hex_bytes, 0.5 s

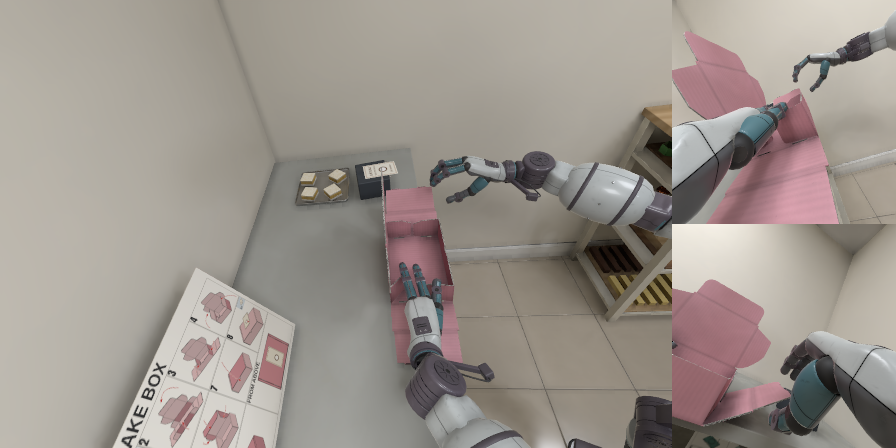R 221 649 754, -81 58 4, -57 -81 15, 63, tips 21 16 153, 30 100 155, 6 100 154. L 97 760 406, 9 87 49, 15 48 -87, 35, tips 73 -128 92, 38 -177 120, 6 -190 125. Base. Camera 1549, -12 69 71, 99 17 0

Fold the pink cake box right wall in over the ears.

7767708906C082C8554977FF7AA80180085D8017FF850800800800800800800800B298008008008008008007FF7FD7F4800800800
